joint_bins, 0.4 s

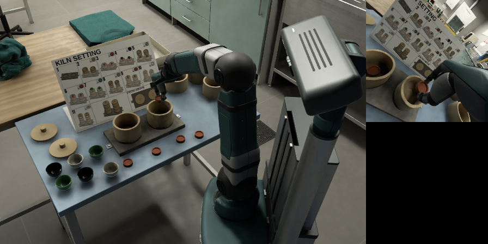R joints 57 5 117 21 0, 343 -413 158, 0 0 -100, 54 -84 0, 18, tips 15 24 124, 15 69 125, 7 45 64. Torso joints 475. Base. Camera 156 680 1006, 7 -75 -66, -100 -9 0

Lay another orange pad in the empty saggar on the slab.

129 144 126 114 128 7 128 128 128 128 128 128 128 128 128 128 128 128 128
